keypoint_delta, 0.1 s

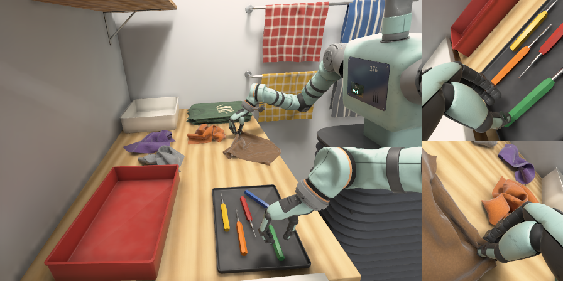R 97 452 1030, 1 100 -5, -100 1 -2, 0, tips 14 32 106, 18 44 106, 6 44 106. L 127 424 394, 0 100 0, 100 0 3, 21, tips 13 -22 105, 17 -56 105, 3 -56 105. Base. Camera 1258, -2 43 90, 100 5 0

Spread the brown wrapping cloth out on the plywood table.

R500500500t504536481i497477488m498488493 L502500507511499499489499502t500506500i500493500m500493500 B500500500
